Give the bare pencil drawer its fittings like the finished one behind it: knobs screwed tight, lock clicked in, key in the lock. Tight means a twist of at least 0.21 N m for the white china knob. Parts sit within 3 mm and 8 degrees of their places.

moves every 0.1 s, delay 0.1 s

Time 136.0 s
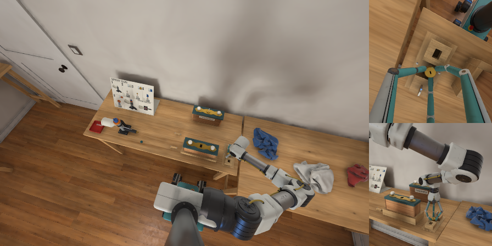C563 R597802329499600500406499535026t500481698i516510699m483511699e638694255

R499487499
R499474499
R497455500500503500500
R493442501500506500500
R486431502500511499500t500522492i469482485m531482486e509475501
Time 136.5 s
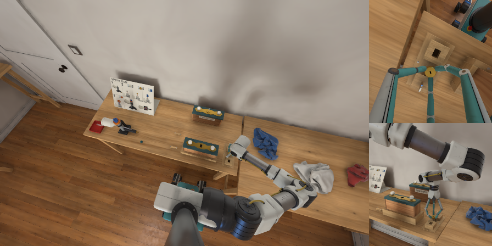C563 R597796329499600500406499535026t500481698i516510699m483511699e639692254

R477425503499515499500t500525491i466480483m534480484
R467425504499518500500t500528489i462478480m538478481
R457428505499520500500
R447436506499522500500
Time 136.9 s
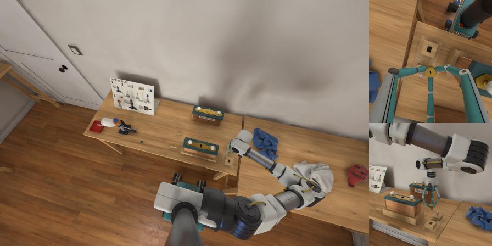C563 R591775330500600500412500548026t500481698i516510699m483510699e641685255

R439444508499523500500t500527490
R430456509499523500500
R424466510500523500500e471510557
R420478510500522500500
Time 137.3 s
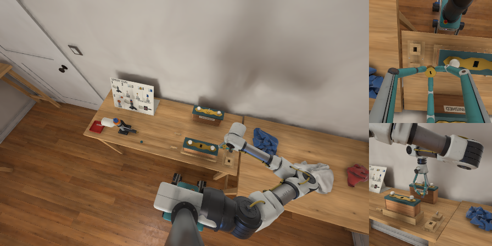C563 R573757333500600500426500568026t500481698i516511699m483511699e637686268

R419489510500521500500
R424502510500519500500
R433514509500516500500
R449524506500511500500
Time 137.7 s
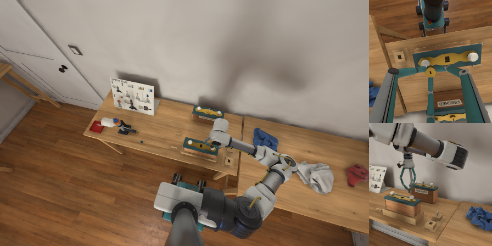C563 R549752336500600500444500583026t500481698i516511699m483511699e625691287

R464528503500507500500
R479526501
R489521500
R496513500i463477480m539479480
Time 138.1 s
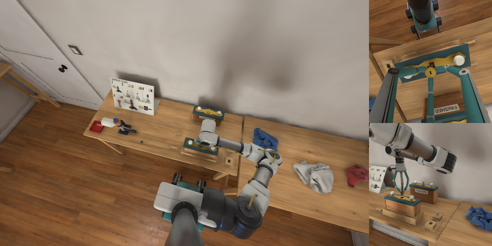C563 R537760338501600499452501588026t500481698i516511699m483511699e615698294

R498508499
hold
hold
hold
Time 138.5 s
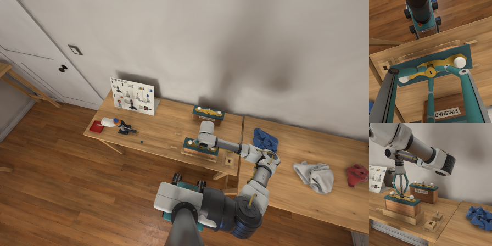C563 R536764338500600499453501588026t500481698i516510699m484511699e614700293

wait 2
R499499499501500501500
R499500499502500502500
R500502499502500503500t500526491i461478480
R500504499
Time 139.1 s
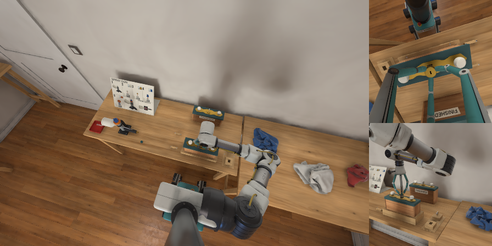C563 R536764338499600500453500588026t500481698i516510699m484511699e615700292

R499505499501500501500
R498506499
R498507499
R499507499
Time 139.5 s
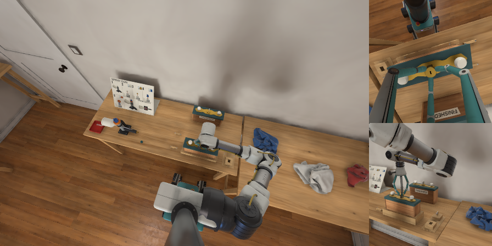C563 R536766338497600502453497588026t500481698i516511699m483511699e616701291

R499507499
R499507499
R499507499
hold
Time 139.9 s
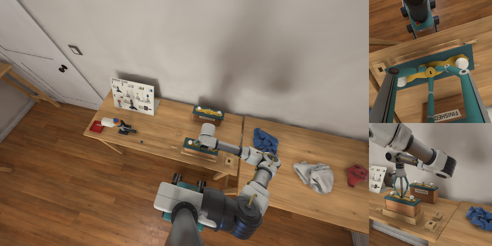C563 R536768338498600502453497588026t500481698i516511699m483511699e615702290

hold
hold
hold
R499504499
R499507499
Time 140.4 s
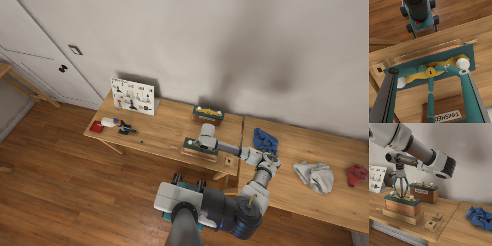C563 R536769338498600502453497588026t500481698i516510699m484511699e615703290

R499510499
R499513499
R500514499
R500513499t500528489i463478481m536478482
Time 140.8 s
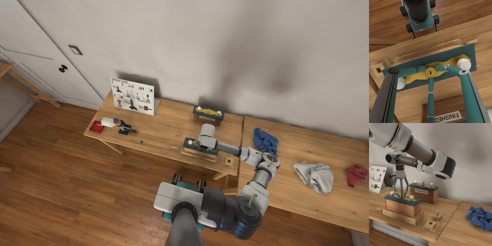C563 R536771339498600502453497588026t500481698i516510699m484511698e615704290

hold
hold
R500509498
R500505498
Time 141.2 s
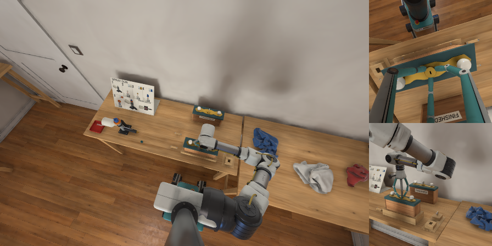C563 R536771340498600502453497588026t500481697i516510698m484510698e615704291

R500502498
R500501498
R500500498
hold
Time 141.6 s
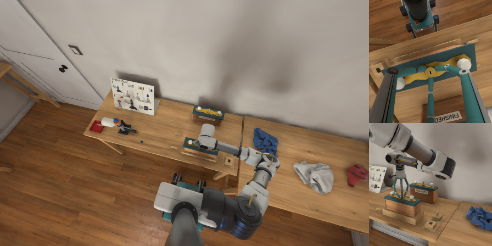C563 R536771339498600502453497588026t500481697i516510698m484510698e615704290

hold
hold
R499501498t500515496i480488493m519488493
R499502498t500499500i500500501m500500501
Ri501500500m499500500
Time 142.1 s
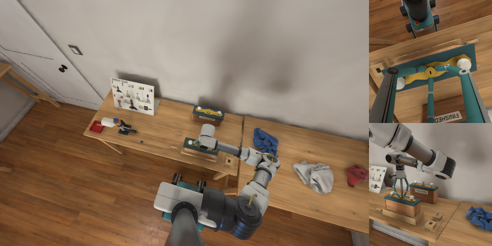C563 R536771338497600502453497588027t500480698i517510699m483511699e615704289

R499501499t500499500i501501500m499501500
R499500499t500499500i501501500m499501500
R500496499i501500500
R500487499500502500500m499500500e505492502
R504475499501505500500
R517465499504516499500t500501500
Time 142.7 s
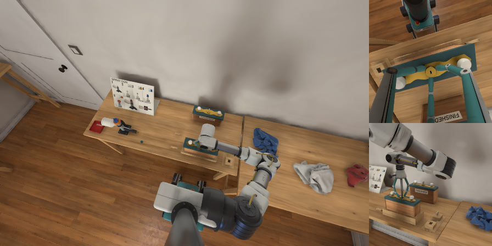C563 R536770338498600502453497588032t500478698i520512699m481512699e616703289

R533461499506529499500t500499500i502501500m498501500
R548467499509541500500t500498501m497501501
R557476499511548501500t500497502
R560487499512551503500t500497502i501501501
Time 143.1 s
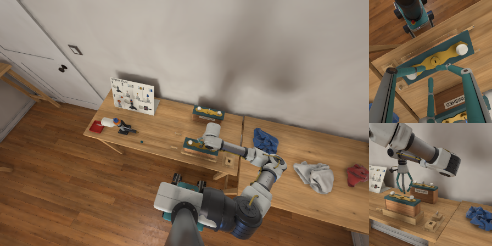C563 R545759338499600508476492597035t500477698i521512699m480513699e622699285

R559495500513552504500m499500500
R557503500513552506500t500499500
R555508500514552507500e526497441
R553512499515552509500
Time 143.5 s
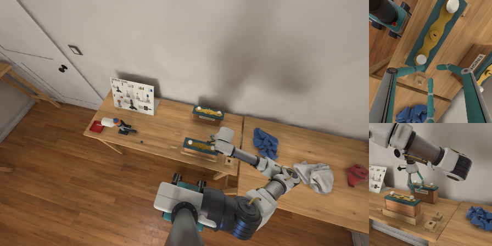C563 R563757340503598520531480593039t500474700i522513700m478513699e631699269

R552516499515551511500i501500500
R551521499516550513500
R550526499517550514500
R549533499517549516500
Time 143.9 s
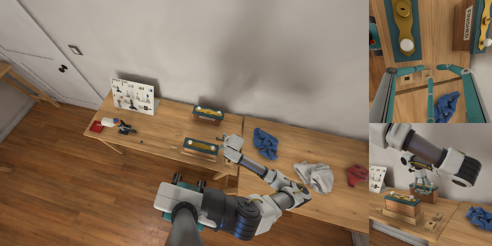C563 R580761341507594533578474558039t500474700i522513700m478513699e637698251

R546540499518548517500
R542548498518546518500e499504454
R535554498517542518500e494510461
R525554498513532514500e489517470
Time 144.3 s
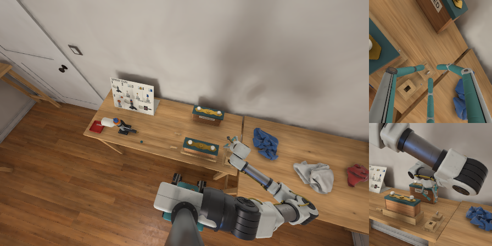C563 R595773342511589545599485506039t500474700i523513700m478513699e638699235

R515549498509521510500e483526475
R507539498506512505500e482526481
R503528498e485522485
R501516499e488516489
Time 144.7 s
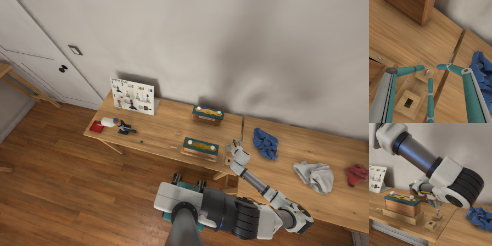C563 R602789342514585551597499476039t500474700i523513700m478513699e633706227

R500508499e492510492
R500503500500500500500e495505495
hold
hold
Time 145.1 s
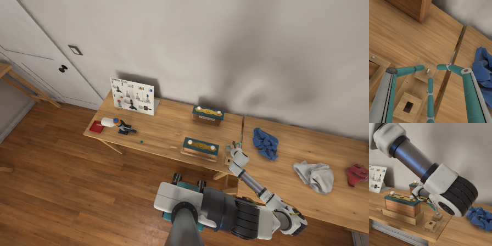C563 R603793342515584552597499474039t500474700i523513700m478513699e630711224

R498499499
hold
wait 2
R498501500t500503500i497498499m502499500
R497504500500501500500t500505500i495497499m504498500e494507496
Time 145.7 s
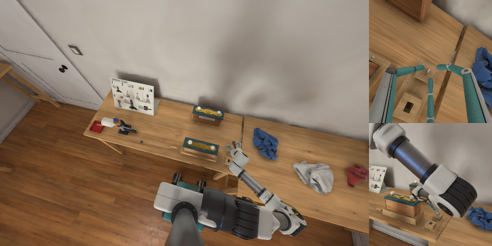C563 R603793342514584552597500474039t500474700i523513700m478513699e629711224

R497508500t500505500i495497500e491511494
R497510499t500505500i496498500m504498500e490513493
R498511499t500505500i496498500m504498500e492510494
R499511499t500505500i496498500m504498500
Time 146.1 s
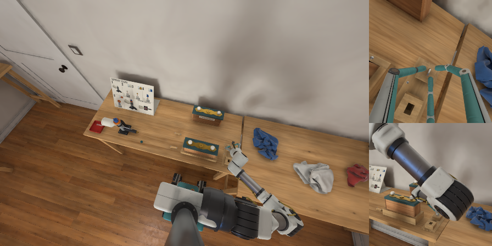C563 R602795342514584552596500474028t500480700i518510699m482511699e627714223

R499509500t500505500i496498500m504498500
R498508500t500505500i496498500m503498500
R499505499t500505500i496498500m503497500
R499503499t500505500i496498500m503498500
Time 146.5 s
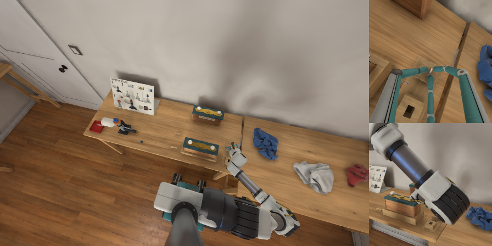C563 R602799342515584552596500473017t500487700i513507699m487508699e625717223

Rt500505500i496498500m504498500
Rt500505500i496497500m504498500
Rt500500499i500499500m504498500
Rm504497500
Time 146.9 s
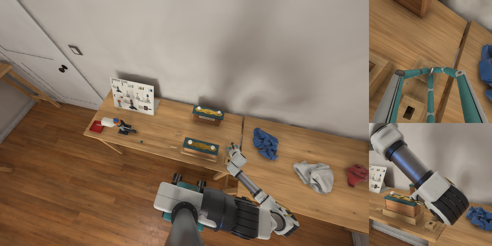C563 R602800342515584552596500473008t500492700i509506700m490506699e624717223

Rt500499500m504497500
Rm504497500
Rt500504499i495497498m504497498
Rt500511496i487492495m510493495
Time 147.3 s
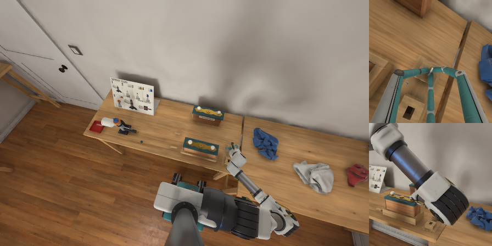C563 R602800342515584552596500473007t500490700i509505700m494504700e624717223

Rt500517493i481489491m516489491
Rt500517493i483489492m517488491
Rt500517493m518487491
Ri485488493m517487491
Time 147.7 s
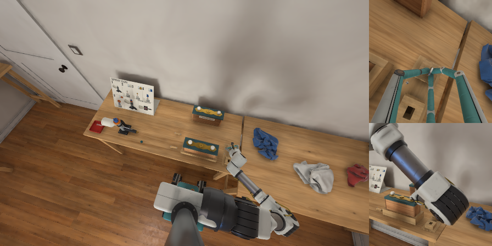C563 R602800342515584552596500473000t500492699i505504698m496504699e624717223

hold
Rt500516494
R499497499
R499487499
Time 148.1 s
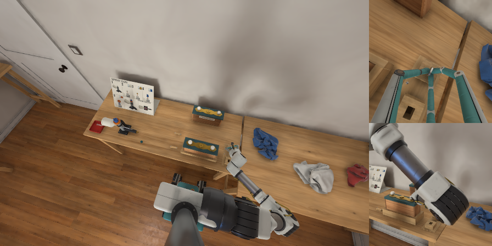C563 R602800342515584552596500473000t500492699i505504698m496504699e624717223

R498475499
R495458499i486487493m516486492
R489444499e516480502
R478434499i482489492m518488491e514483507
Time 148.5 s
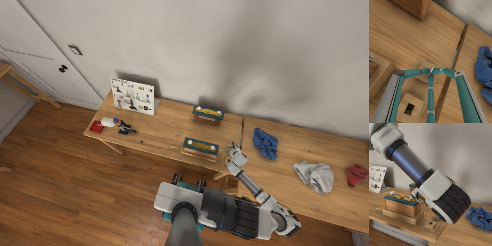C563 R602794342515584552596500473000t500492699i505504698m496503699e626715222

R467431498e509490512
R455433497e500503519
R446437496e489518525
R438443496e471537529
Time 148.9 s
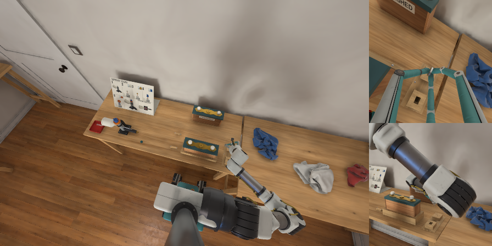C563 R594774342515584552596500473000t500492699i505504698m496504699e629712226

R433449495
R428456495e447550542
R425462494e431554545
R422471494e410559539
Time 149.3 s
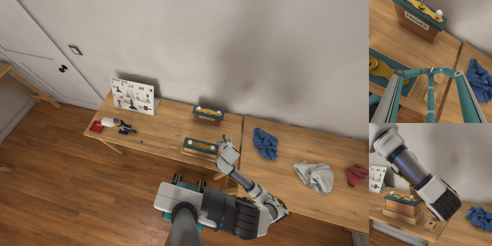C563 R574757341514584552596500473000t500492699i505504698m496504699e618725237

R421480494e392558528
R424493494e389549511
R431505494e397536494
R448516495e420523479
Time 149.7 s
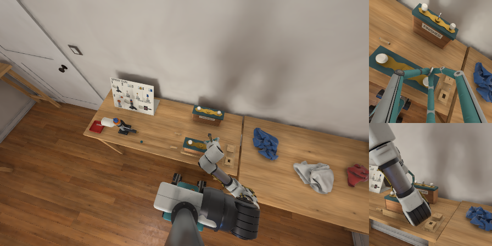C563 R550750339514584552596500474000t500492699i505504698m496504699e588743248

R464524496e445514471
R480525497e466507470
R490521498e480504475
R496513498500500500500e490502484
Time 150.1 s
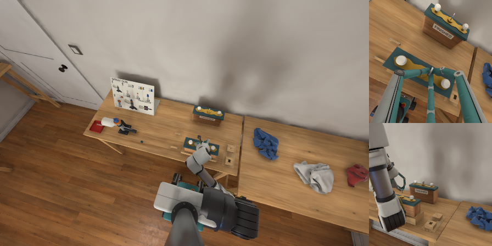C563 R538757338515584552596499473000t500492699i505504698m496504699e567750241

R498507499e496500491
hold
hold
hold
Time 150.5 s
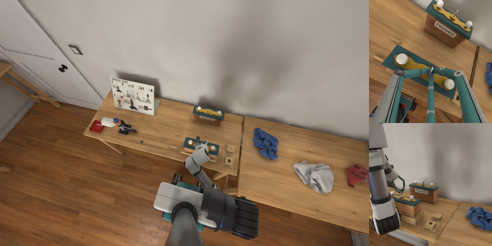C563 R537760338515584552596499473000t500492699i505504698m496504699e564750238

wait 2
R499500499
R498501499501499501500
R498503499
R498504499
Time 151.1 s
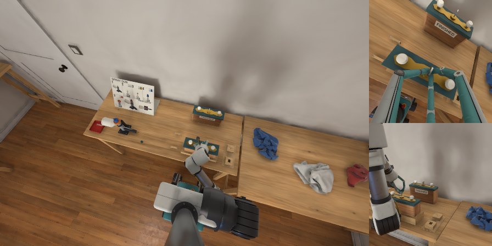C563 R537761338514584552596500474000t500492699i505504698m496504699e565750237

R499506499
R499507499500500501500
R499507499
R498507499
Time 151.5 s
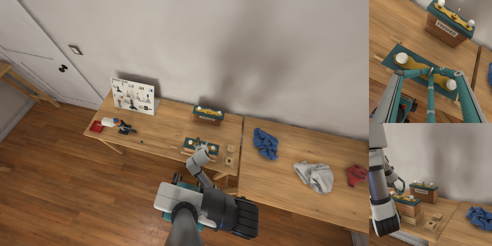C563 R537763338513584553597501474000t500492699i505504698m496504699e565750235

R498507499
R498507499
R499507499
R499507499
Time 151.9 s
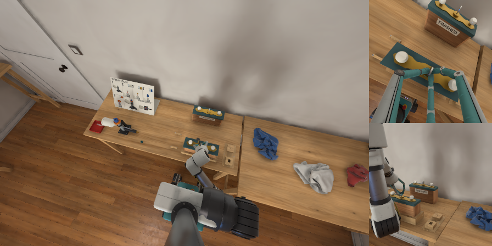C563 R536765338513584552597502474000t500492699i505504698m496504699e566750233

R499506499
hold
hold
R499501500
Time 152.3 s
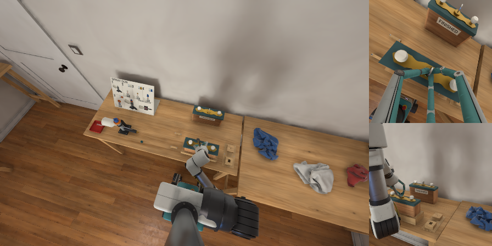C563 R536767338513584553597502474000t500492699i505504698m497504699e566750232

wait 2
Rt500509497i490494496m510493496
R499502500t500501500i499499500m501499500e505500501
R499501500t500499500i501500500m499500500
R499500500t500499500i501500500m499501500
R499497500t500498499i501501499m498501499
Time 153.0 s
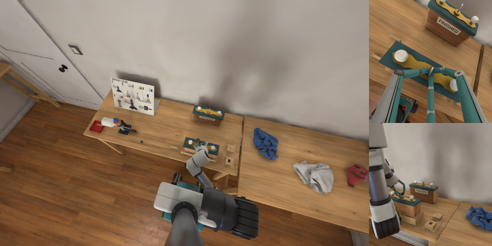C563 R536767338513584553597502474004t500490699i506505699m495505699e567750232

R499492500t500498500i502501500m498501500
R498483500t500492500i508504500m491504500
R499474500t500487501i513506501m486506501
R499461500t500483500i516508500m483508500e479502518
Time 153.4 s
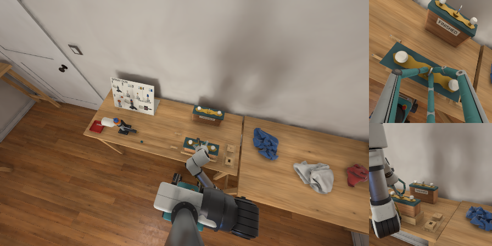C563 R536765338513584553597502474011t500487699i509506699m492506699e566750234

R498450500t500483500i516509500m483509500e458502521
R498444499t500488500i512507500m488507500e442501523
R498444499m493504500e433498525
R498454498e433495519
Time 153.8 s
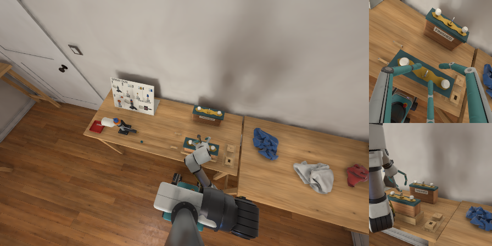C563 R536750338512584553597502474057t500465699i529517699m470517699e556751240

R499470498e450494512
R499485498
hold
hold
